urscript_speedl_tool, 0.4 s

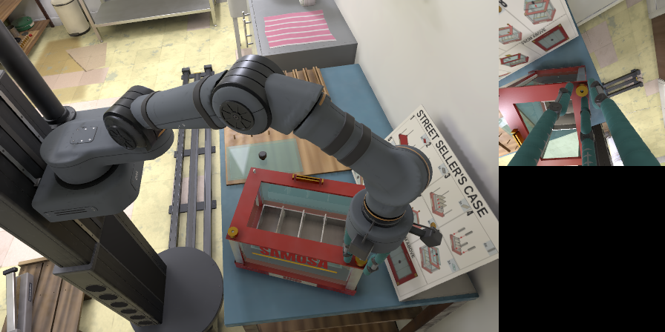R 169 675 274, -1 100 0, 36 0 -93, 36. Base. Camera 875, -8 77 63, 99 10 0

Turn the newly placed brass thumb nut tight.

speedl(in_tool([0.000, 0.000, 0.001, 0.01, -0.01, -2.22]), a=5)
rq_move(182)
set_base([0.000, 0.000, 0.000])
